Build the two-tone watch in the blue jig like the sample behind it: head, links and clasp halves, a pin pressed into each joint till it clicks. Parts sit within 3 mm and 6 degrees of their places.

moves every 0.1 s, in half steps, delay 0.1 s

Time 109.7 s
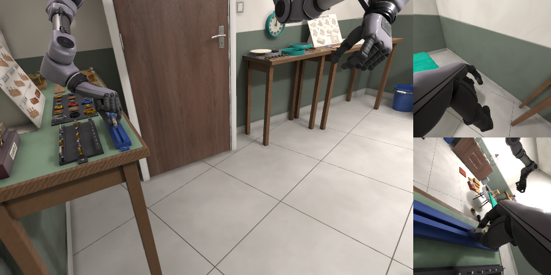C528 R425575426519594472598484513000t514537624i521557625m505545563r488543556l472540551e382481494 L580536395437577508503493600032t515486609i524421611m505457574r489460566l473462559e578504488

Rt500499500i500501500
Ri500501500
Rt500495500i500505500m500500501
Rt501493500i501506500m500499505r500498505l500499504
Rt501495500i500504500m500500506r500497506l501497505
Rm500500506r500498508l501498506
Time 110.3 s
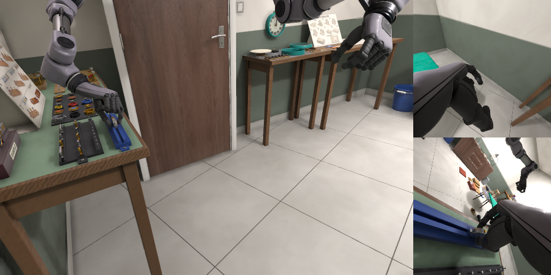C528 R425575426519594472598484513007t514532624i522562625m505544565r488542557l472540552e383481494 L580536395437577508503493600032t515486609i524421611m505457574r489460566l473462559e578504488

R498490503m500500506l500499505
R496472509m500499505r500500504
R494460508502500504500t500503500i500498500l500500502
R493460500503502510500t500502500i500499500
R494468491507508518500t501507498i500494498m500500499r500500499l500500499
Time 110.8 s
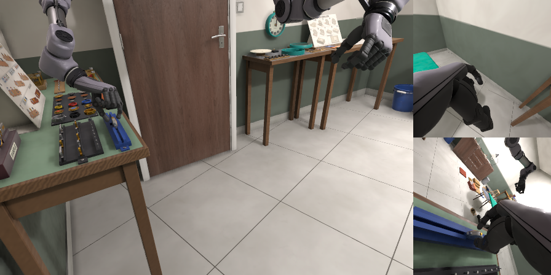C528 R424570428517595473598486513008t515530624i522563625m505543574r489540566l473538559e378473492 L580536395437577508503493600032t515486609i524421611m505457574r489460566l473462559e578504488

R493480480511514525500t500501500i500499500m500500501r500500501l500500501
R493490472510522527500t500502500i500499500m500500501r500500501l500500501
R493492472508530526500t500506498i499495498m500500498r500500498l500500499
R489494477506538522500t500499501i500500501m500501500r500500499l500500499
R488496476504546518500t500501500i500499500
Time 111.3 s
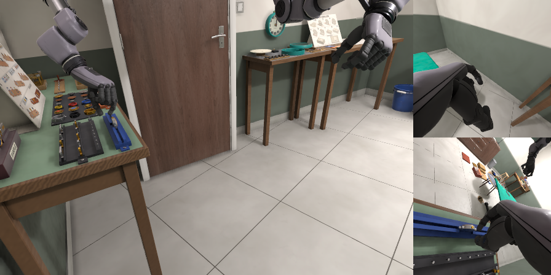C528 R421565423493598480600506497001t515536623i522559624m505543574r489540566l473538559e376466490 L580536395437577508503493600032t515486609i524421611m505457574r489460566l473462559e578504488

R488498479503554512500t501506498i500495498m500500498r500500499l500500499
R487498478503562510500t500499500i500501500m500499500r500500501l500500501
R483500480503568510500t499495501i500503502
R480500480501574508500m500500502
R480502480499582504500t500497501
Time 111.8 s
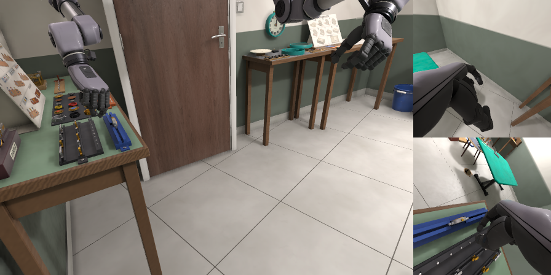C528 R416564417474596493584519448000t515536623i522559625m505543573r489540565l473537559e379475497 L580536395437577508503493600032t515486609i524421611m505457574r489460566l473462559e578504488

R475504479496590502500
R471506479493594502500
R468506479493600502500
R467506481490604503500
R467506484486604505500
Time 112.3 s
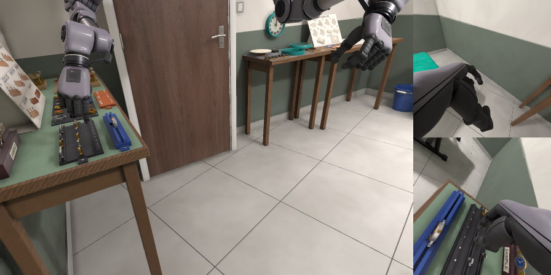C528 R410564412475596513517517403004t515532624i522560626m505544574r489540566l473538559e390492503 L580536395437577508503493600032t515486609i524421611m505457574r489460566l473462559e578504488

R471508489484606505500
R475508494482604507500
R480508500482604511500
R486508505482604514500
R496510509482594514500
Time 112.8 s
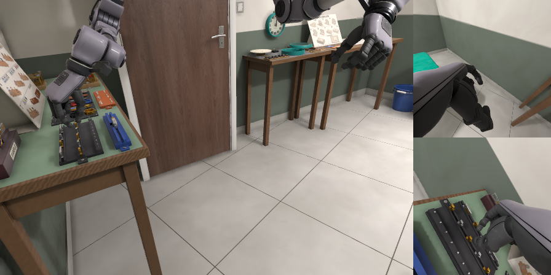C528 R403566409486598516429502429004t515533624i522560626m505544574r489540566l473538559e410509499 L580536395437577508503493600032t515486609i524421611m505457574r489460566l473462559e578504488

R500514510485576514500
R501522508490554510500
R502532504496532505500
R500538503500516503500
R500538503
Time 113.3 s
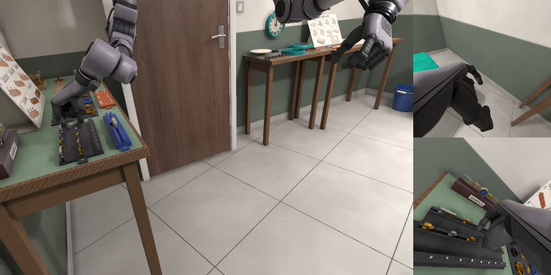C528 R402570410486598512402488484004t515533624i522560626m505544574r489540566l473538559e426516490 L580536395437577508503493600032t515486609i524421611m505457574r489460566l473462559e578504488

R500530503
R500514500
hold
R500500500
hold
